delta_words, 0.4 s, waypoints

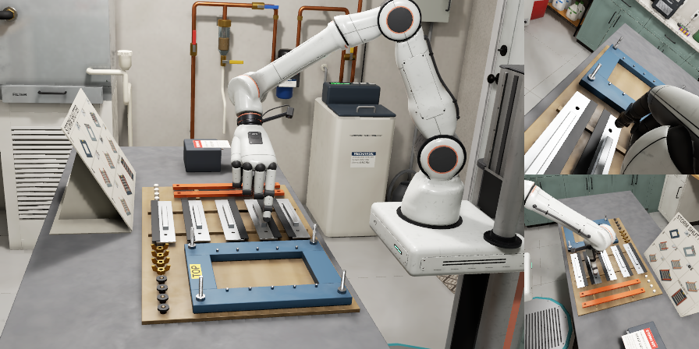R 28 581 1410, 1 100 0, 18 0 -98, 96, tips 21 -14 176, 22 147 177, 9 62 106, -14 57 94, -30 55 85. Base. Camera 645, 2 34 94, 100 -5 0

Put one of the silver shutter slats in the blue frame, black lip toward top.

R left 1 down 26 ccw 1t500500500i500499500m500500500r500500500l500500500 B500500500
